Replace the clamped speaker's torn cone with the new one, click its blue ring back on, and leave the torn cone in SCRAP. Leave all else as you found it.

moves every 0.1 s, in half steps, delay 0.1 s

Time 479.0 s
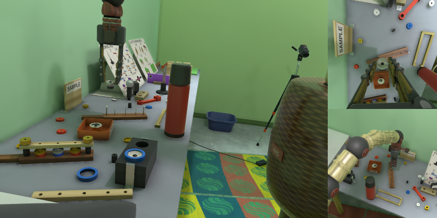C518 R457548472499600500600501500039e537424437

R550500392
R551500390
R550500392
R550500392
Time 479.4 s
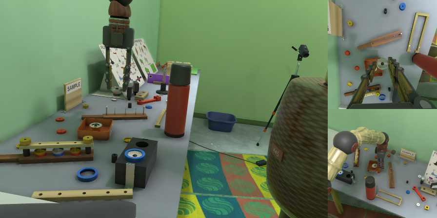C518 R466548451499600501600501500039e542413426

R550500394
R552504392
R550506394
R550508394
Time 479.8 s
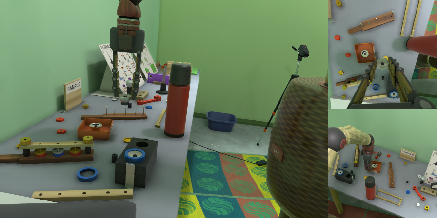C518 R476548429499600501600501500039e548406415

R547510398
R547514402
R541518415
R535520428
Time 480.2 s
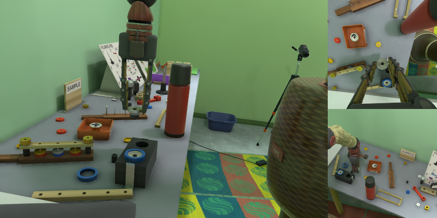C518 R485551409500600501600500500039e552402404

R529526440
R526532445
R520538460
R513536478
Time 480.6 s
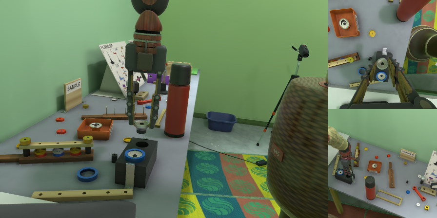C518 R491556396500600500600500500039e552402397

R505524493
hold
hold
hold
hold
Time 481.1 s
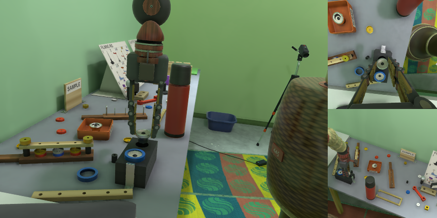C518 R491560394500600500600500500039e550405396

hold
R501500504
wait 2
Re482494499
hold
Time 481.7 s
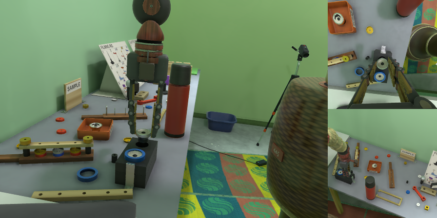C518 R491560395500600500600500500039e550405396

R500502500
R502508500
R502518502
R502526502
